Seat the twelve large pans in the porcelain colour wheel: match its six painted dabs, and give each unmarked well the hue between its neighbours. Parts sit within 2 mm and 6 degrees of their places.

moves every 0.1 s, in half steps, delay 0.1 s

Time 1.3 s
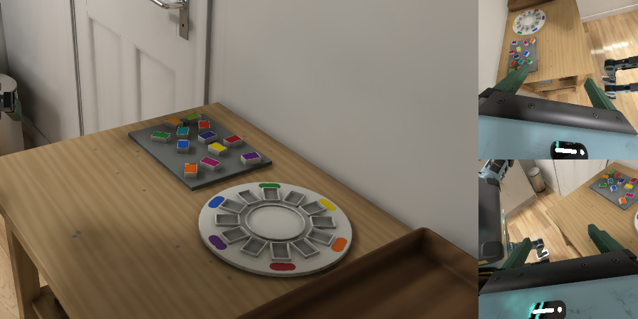C530 R409599443485560579598502518110e413630357 L389599561549564440413534465110e311621604

hold
B501499500
B503496499
B506492499
B509488498
B511484497
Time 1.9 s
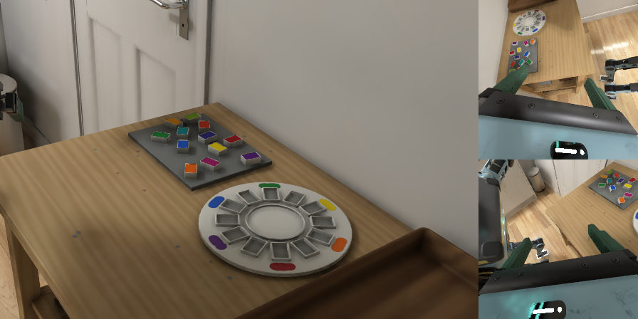C530 R410599442485560579598502517110e415630356 L390599560549563440413534465110e313621603

B513480497
B516477497
B519474496
B521471495
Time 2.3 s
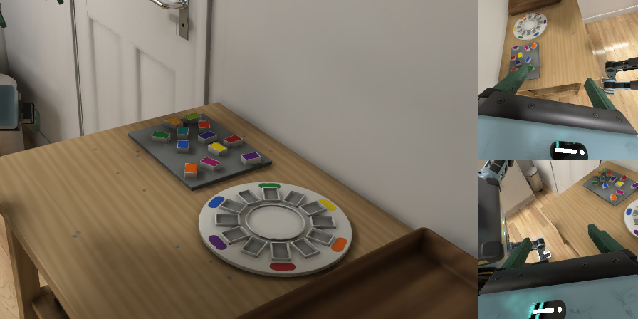C530 R419599435486560579599502516110e422630349 L400599553549564440413534466110e323621597

B522468495
B523466494
B524465494
B526464494
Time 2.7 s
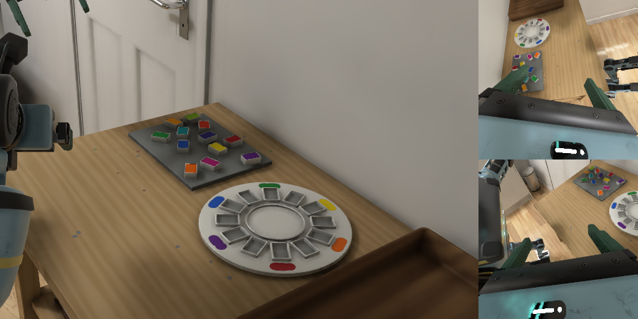C530 R433599424487560579599502515110e435630337 L415599542548564439412534467110e339621587

B526463494
B526462494
B526462494
B526463494
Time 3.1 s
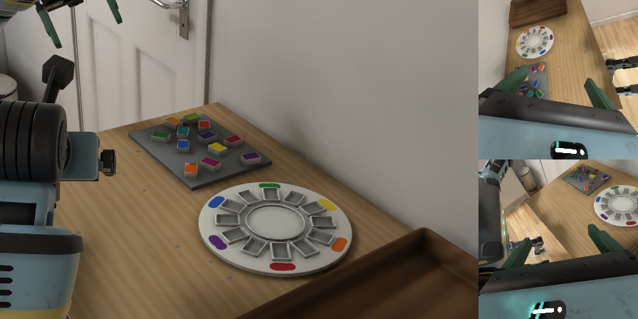C530 R449599410488560579599502513110e449630323 L434599529546564438411534469110e358621575

B526464494
B525465495
B523467495
B521469495
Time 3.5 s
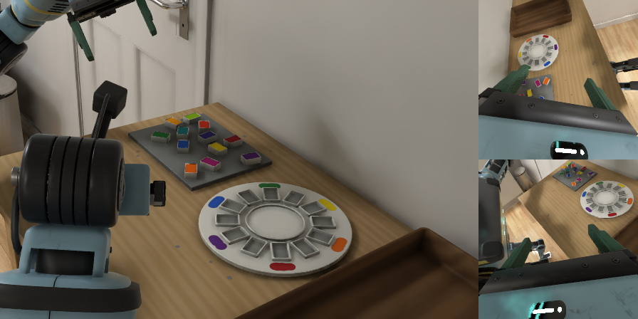C530 R464599396490560579599502511110e463630310 L451599515545564437411534470110e377621563

B520472495
B518475496
B516478496
B514481497
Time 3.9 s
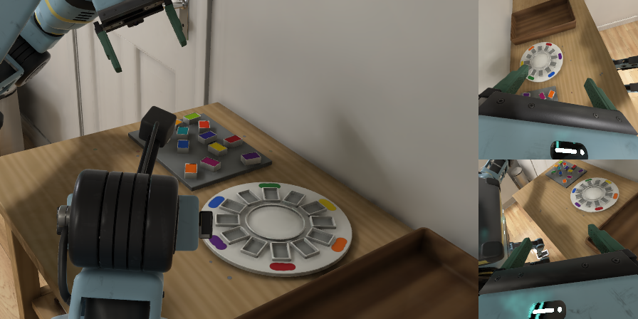C530 R476599385491560580599502510110e474630299 L465599504544564437410534472110e391621553

B511484498
B508488498
B505493499
B502497499
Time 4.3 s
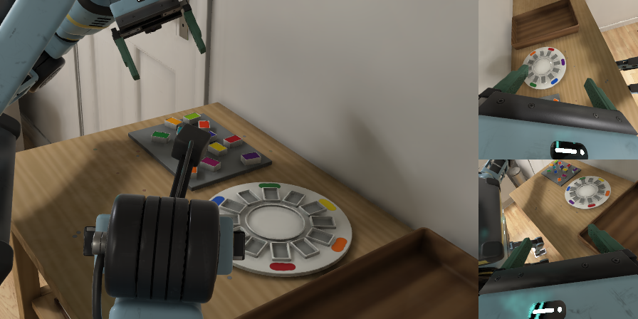C530 R483599378492560580600502509110e480630292 L473599498544564437410534472110e399621547

hold
hold
hold
hold
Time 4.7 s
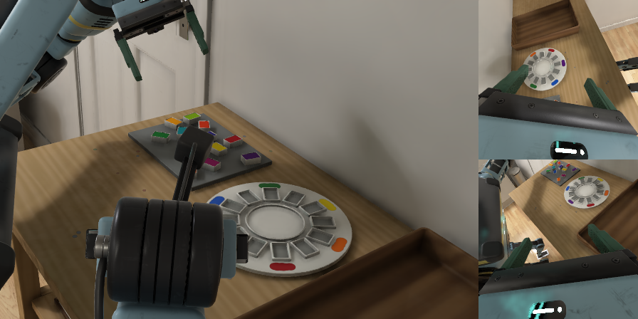C530 R483599378492560580600502509110e480630291 L473599497544564436410534473110e400621547

L506514511503496503500
L513532526503490508487
L520546538506486511500
L525556547507482514481
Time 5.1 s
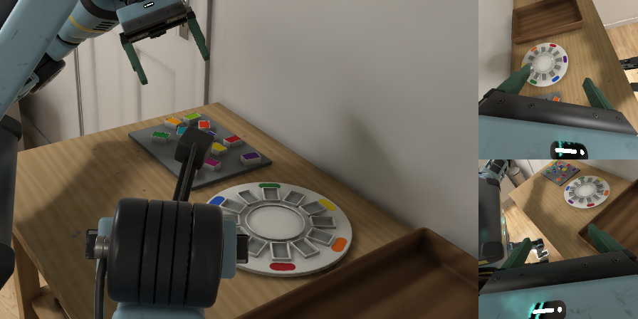C530 R483599378492560580600502509110e480630291 L475604501544566440410531469097e399622547

L528562555508480517500
L531568562507478519487
L533568563507476519500
L533570563506476520487
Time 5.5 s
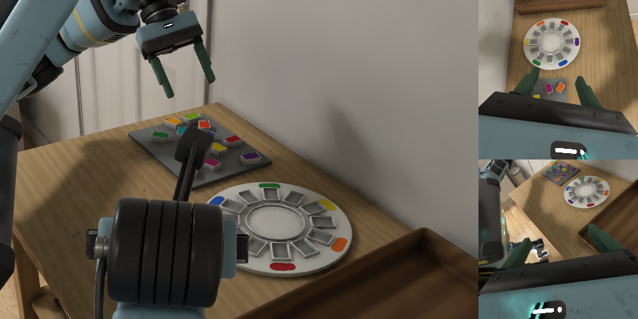C530 R483599378492560580600502509110e480630291 L482618513544575450413522456071e398624547

L533570563506478520500
L532572561506478520487
L529576557504476520500
L525576551504476520487
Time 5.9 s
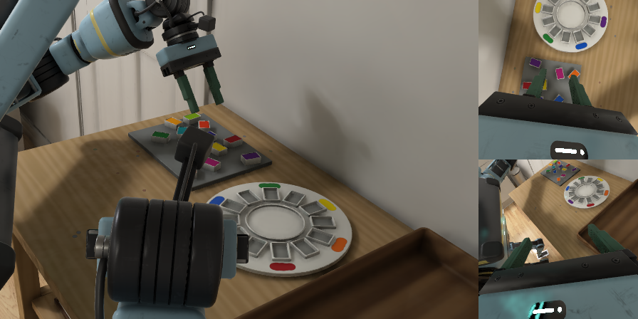C530 R483599378492560580600502509110e480630291 L489633527539583461419510442045e401626546

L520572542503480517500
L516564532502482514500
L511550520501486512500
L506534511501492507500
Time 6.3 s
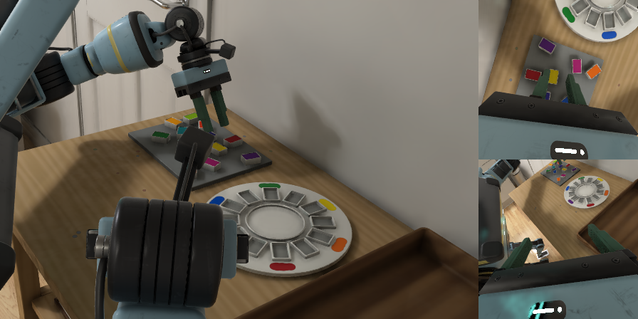C530 R483599378492560580600502509110e480630291 L493649535533589467428501431032e404629545

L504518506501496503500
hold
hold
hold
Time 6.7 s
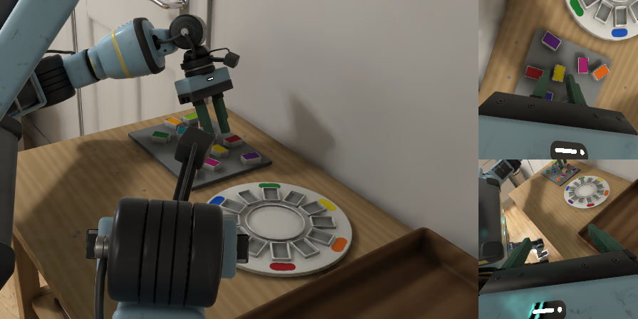C530 R483599378492560580600502509110e480630291 L494652537532589469430500429032e405631545

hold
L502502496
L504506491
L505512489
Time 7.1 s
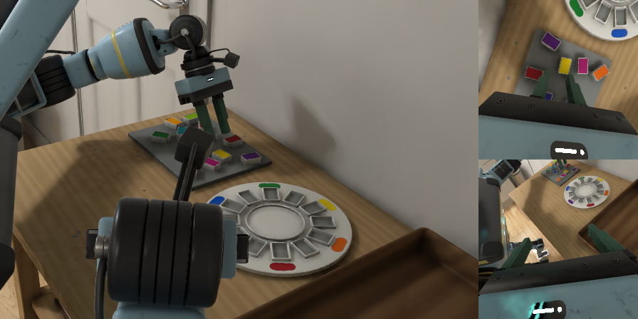C530 R483599378492560580600502509110e480630291 L494652536532589469430500429032e405631545

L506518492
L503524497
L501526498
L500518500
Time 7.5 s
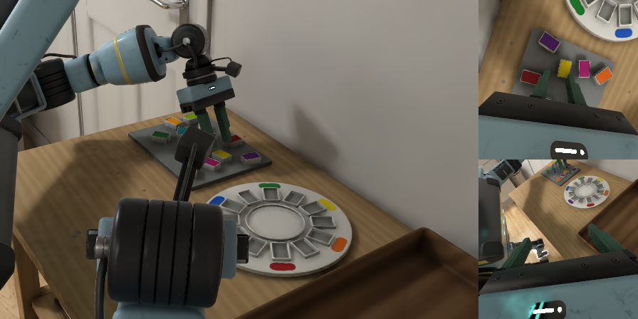C530 R483599378492560580600502509110e480630291 L495657535532589469430500429032e405632544

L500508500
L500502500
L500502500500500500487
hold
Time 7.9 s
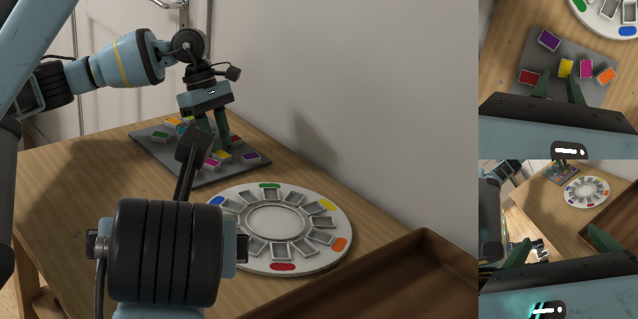C530 R483599378492560580600502509110e480630291 L495658535532589469430500429032e404633545

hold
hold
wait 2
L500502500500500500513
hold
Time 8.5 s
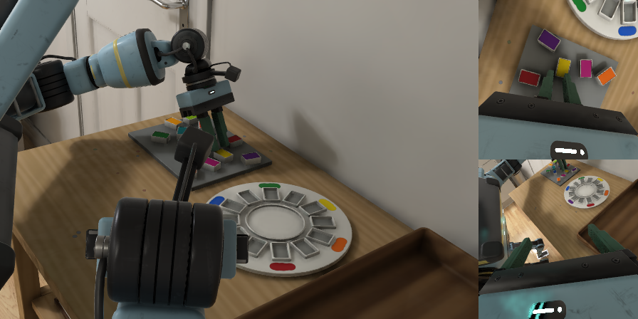C530 R483599378492560580600502509110e480630291 L495658535532589468430500429019e404633545

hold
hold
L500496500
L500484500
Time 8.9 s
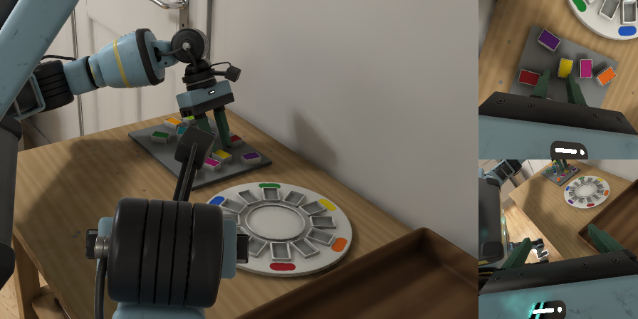C530 R483599378492560580600502509110e480630291 L495658535532589468430500429032e404633545

L500474500e508484502
L500472500
L500478500
L500490500
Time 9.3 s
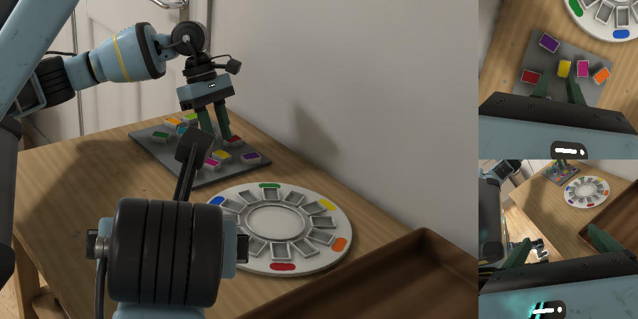C530 R483599378492560580600502509110e480630291 L495654535532589469430500429032e405631545

hold
hold
L504492486
L510486474500500500497
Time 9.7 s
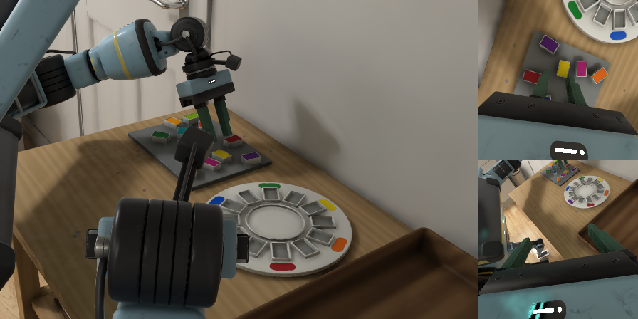C530 R483599378492560580600502509110e480630291 L495653535532589469430500429032e405630545

L511498472
L508514477
hold
L502504496
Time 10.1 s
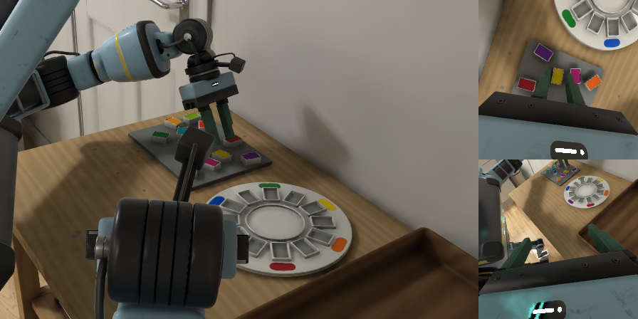C530 R483599378492560580600502509110e480630291 L497652529532589469430500429029e407631544

hold
hold
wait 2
L500510500
L500520500
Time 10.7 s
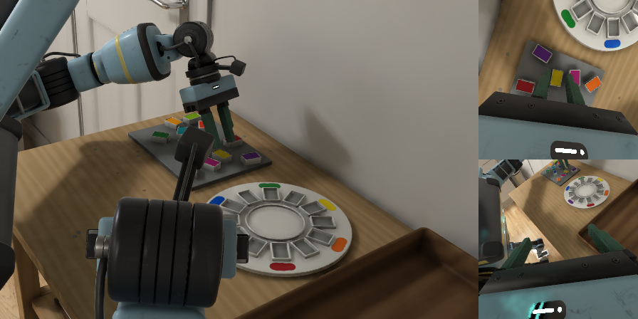C530 R483599378492560580600502509110e480630291 L497653529532589468430500429029e407631544

L499524502
L499524502
L500516500
L500508500
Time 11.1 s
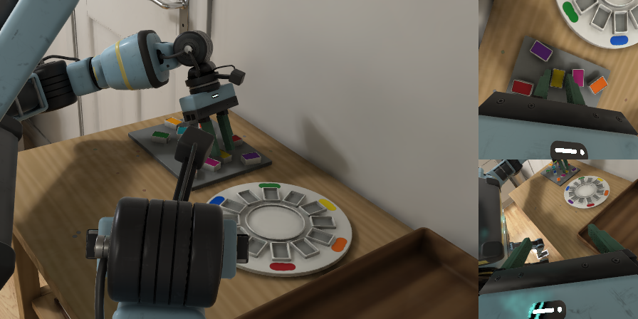C530 R483599378492560580600502509110e480630291 L497658529532589468430500429029e406633544

hold
hold
L500500500500500500490
hold
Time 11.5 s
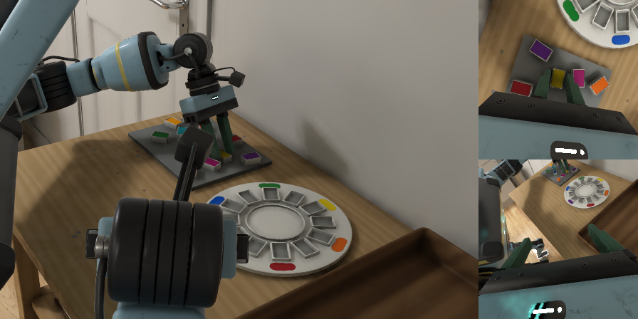C530 R483599378492560580600502509110e480630291 L497659529532589468430500429029e406633544

hold
hold
L500500500499500502495
hold
hold
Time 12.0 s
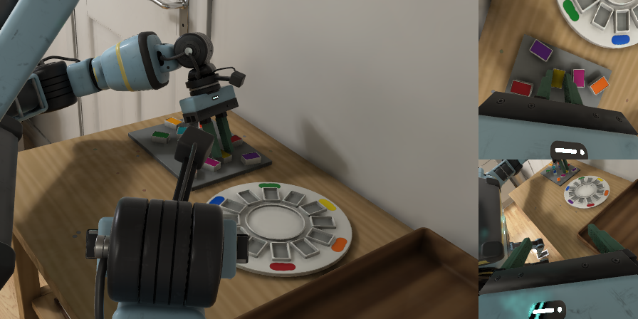C530 R483599378492560580600502509110e480630291 L497659529532589468430500429023e406633544

L500486500
L501472498501498498500
L508470493501490498500
L516474485500482500500
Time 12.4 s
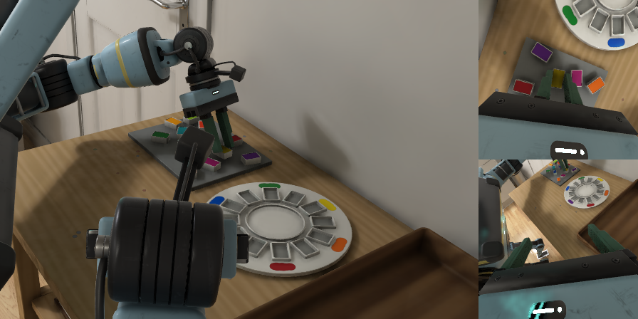C530 R483599378492560580600502509110e480630291 L497655529533589469431500428023e407632544

L526478477499476502500
L534480469500470500500
L541482464500466500500
L542484462500464500500
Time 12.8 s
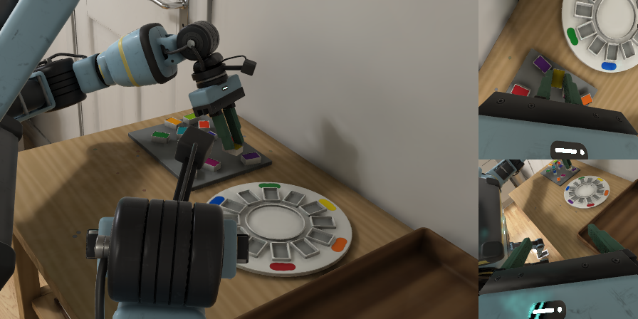C530 R483599378492560580600502509110e480630291 L503650523538589476447500415023e411631543

L542488460500464500500
L544492461501464498500
L544494461501462498500
L542496460500462500500
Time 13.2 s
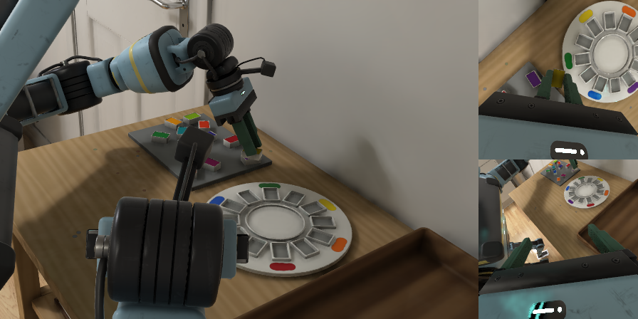C530 R483599378492560580600502509110e480630291 L513648514543589488473500404023e420630539

L542498460500464500500
L542502460500464500500
L542502460500464500500
L542502460500464500500
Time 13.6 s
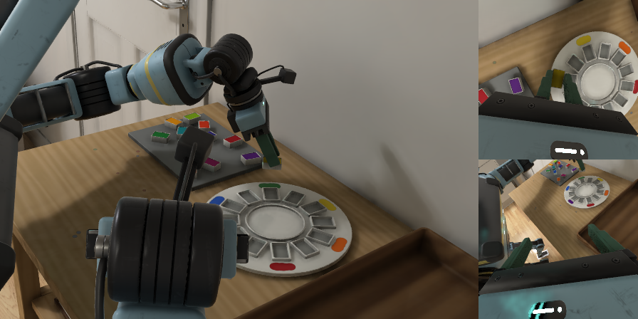C530 R483599378492560580600502509110e480630291 L524648504545589502504500400023e434629530

L542504460498462499500
L542508462500462500500
L542510462500464500500
L540512461501464498500
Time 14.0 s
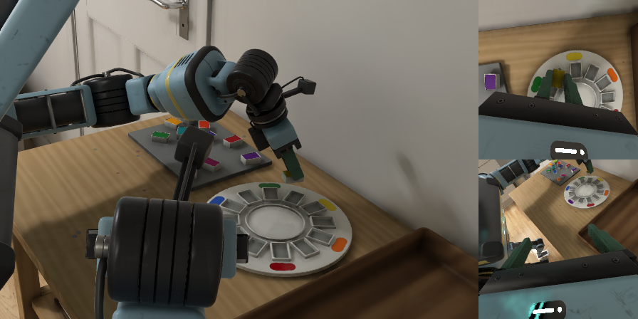C530 R483599378492560580600502509110e480630291 L532649497543590512529500404023e443628522

L536514466501468498500
L529516471500472500500
L520514481500480500500
L512512488500486500500
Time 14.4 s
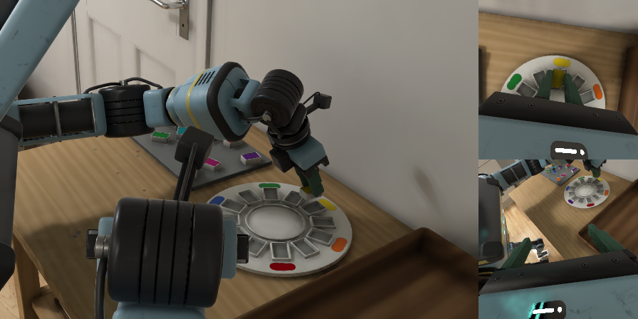C530 R483599378492560580600502509110e480630291 L539652489539589522550500414023e452627511

L507506494
hold
hold
hold
L500508500
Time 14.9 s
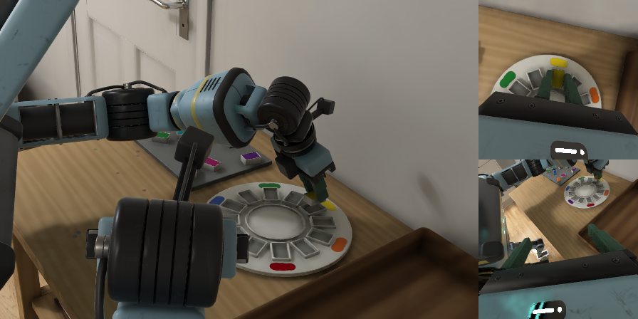C530 R483599378492560580600502509110e480630291 L541653488538589524554500416023e454627507

L501514498
L501520498
L498520499
L497518501
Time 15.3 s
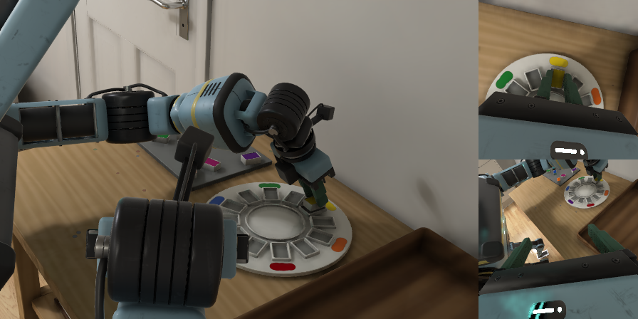C530 R483599378492560580600502509110e480630291 L541657488538589524554500416023e454629507

L500512500
hold
hold
L501502498500500500510
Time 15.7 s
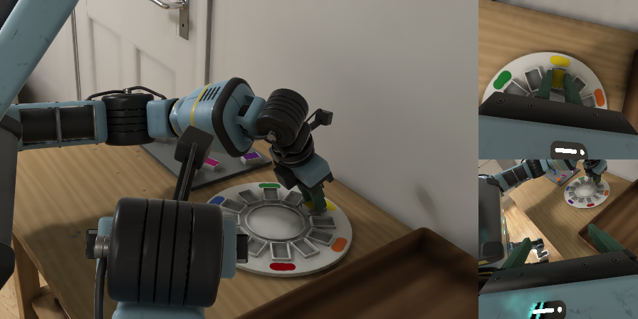C530 R483599378492560580600502509110e480630291 L540658488538589524554500416023e453630508

L501502498500500500507
hold
L501500503
L501498503
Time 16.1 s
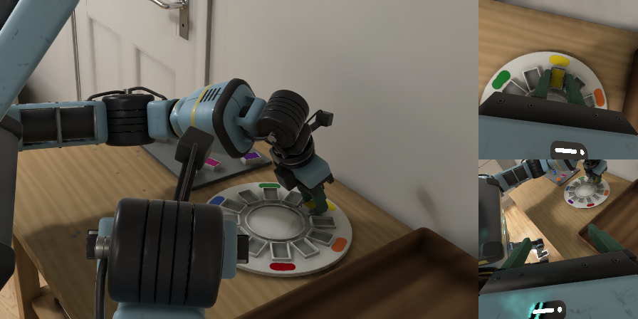C530 R484599378492560580600502509110e480630291 L541659488538589524554500416030e453630507

L500486500
L497472501
L489464515500502500500
L478464534500504500503
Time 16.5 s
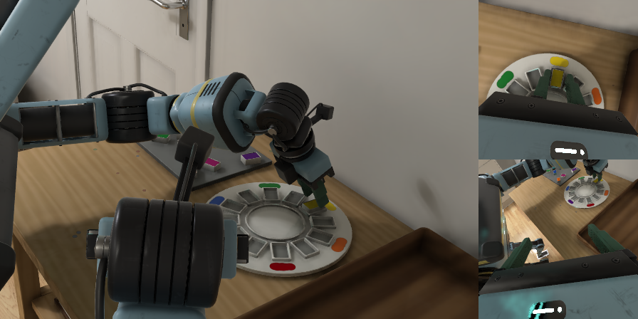C530 R484599378492560580600502509110e480630291 L540655489538589524554500416030e453629508

L464468554499506502500
L452474571499508502500
L444482580499508502500
L441490585499508502505
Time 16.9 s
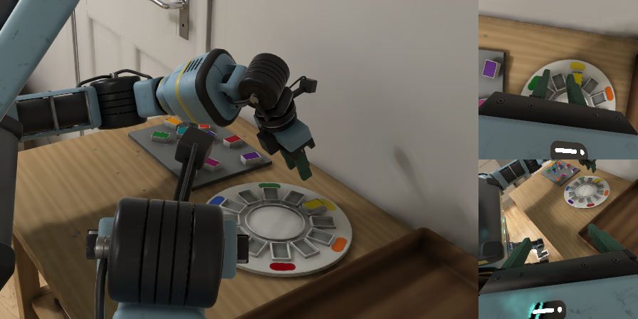C530 R483599378492560580600502509110e480630291 L531648502539590522550500413033e447627518

L440500587499508502500
L441508585499506502500
L448514575499506502500
L457518564499506502500
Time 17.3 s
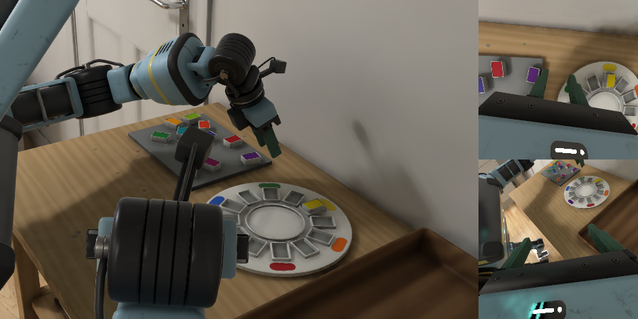C530 R483599378492560580600502509110e480630291 L518649520539590519545500411038e432628532

L470520546499504502500
L480520530499502502503
L490514513
L498504504
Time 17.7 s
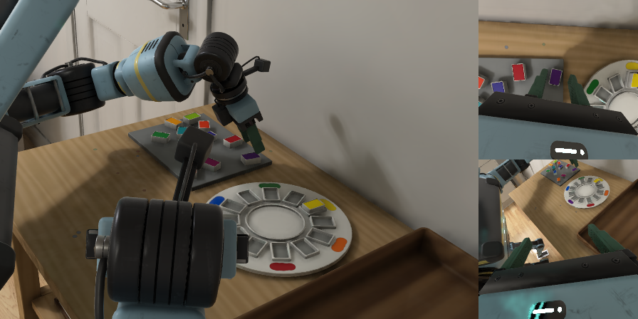C530 R483599378492560580600502509110e480630291 L512653529538591518542500409041e422631538

hold
hold
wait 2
L500510500e494496504
L500522500500502500500e491500505
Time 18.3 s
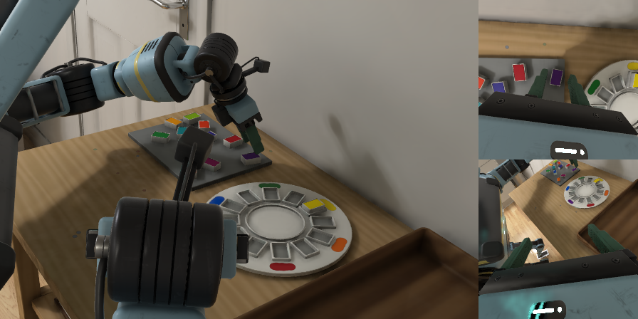C530 R483599378492560580600502509110e480630291 L512653529538591518542500409041e422631538

L500526500e495508502
L499524497
L501516498
L500508500
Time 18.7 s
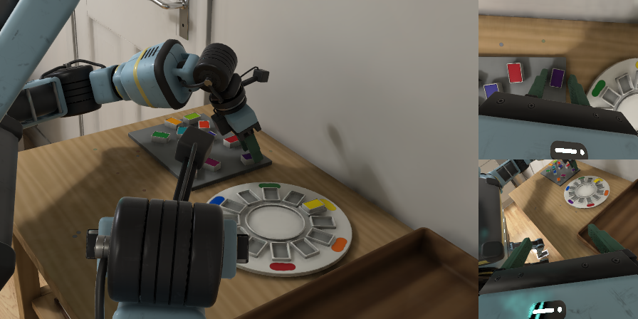C530 R483599378492560580600502509110e480630291 L512658529538591517541500409041e420632538

L500504500
hold
hold
L500500500500500500478
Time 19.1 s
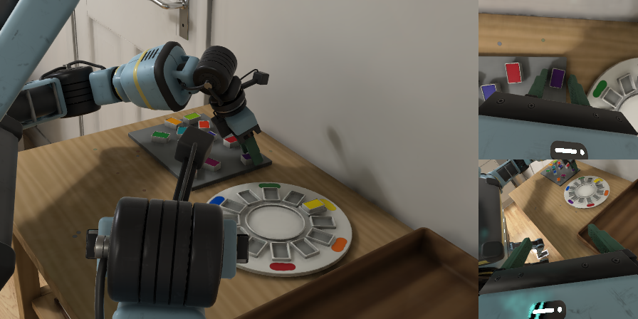C530 R483599378492560580600502509110e480630291 L512659529538591517541500409041e420632538

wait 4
L500500500500500500495
hold
hold
L500484500
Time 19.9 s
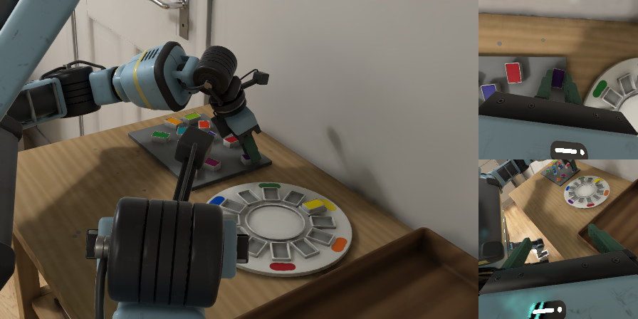C530 R483599378492560580600502509110e480630291 L512659529538591517541500409023e420632538

L499470497
L499466482500498500500
L497470463500496500500
L494474442500496500500
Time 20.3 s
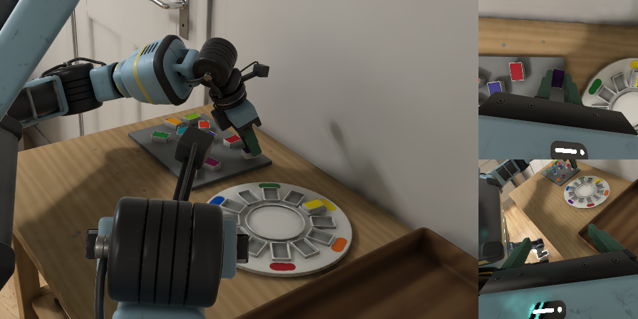C530 R483599378492560580600502509110e480630291 L512654528538591518542500409023e421630538

L492478426500496500500
L491482414500496500500
L491488410500494500500
L490494407499494502500
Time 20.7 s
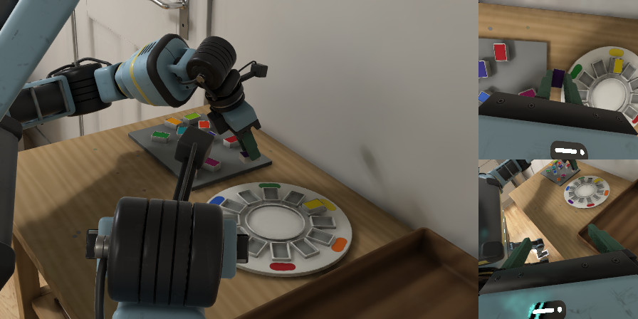C530 R483599378492560580600502509110e480630291 L510649510538590519545500411023e429629534

L490498407499494502500e535478476
L490502407500494500500e531456481
L490506407500494500500e532452477
L490510407e536460470
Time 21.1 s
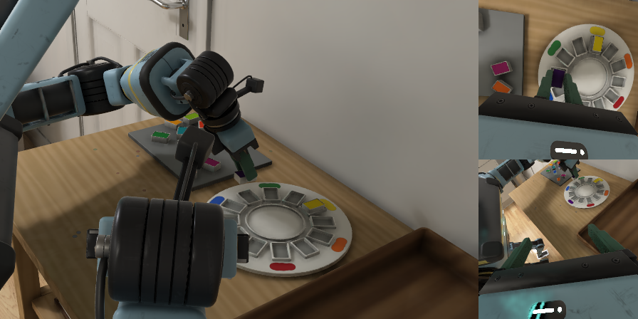C530 R483599378492560580600502509110e480630291 L508648492537590521549500413023e435625530

L490512412498496499500e539472463
L490518421498494499500e537484462
L493520433499496502500e531478466
L496518452499498502500e524484471
